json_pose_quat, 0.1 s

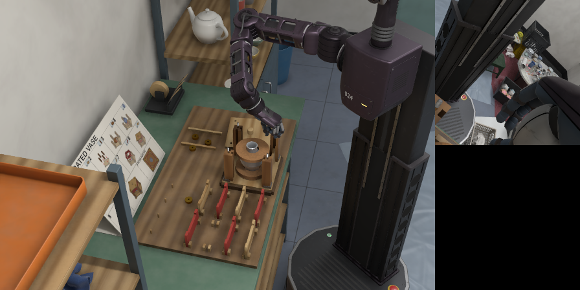R 280 -209 225, 0 0 -100, -62 79 0, 17, tips 12 25 105, 20 54 105, 6 54 105, -9 34 56, -18 33 50. Base. Camera 1246 858 1468, -42 -61 -67, -80 60 -4
{"arm": {"position": [0.280, -0.209, 0.225], "rotation": [0.001, -0.325, 0.946, 0.001], "gripper": 0.017, "thumb": [0.012, 0.025, 0.105], "index": [0.020, 0.054, 0.105], "middle": [0.006, 0.054, 0.105], "ring": [-0.009, 0.034, 0.056], "little": [-0.018, 0.033, 0.050]}, "base": [0.000, 0.000, 0.000]}

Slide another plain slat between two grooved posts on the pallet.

{"arm": {"position": [0.296, -0.196, 0.227], "rotation": [0.001, -0.223, 0.975, -0.003], "gripper": 0.020, "thumb": [0.013, 0.023, 0.105], "index": [0.020, 0.056, 0.105], "middle": [0.006, 0.056, 0.105], "ring": [-0.009, 0.034, 0.055]}}
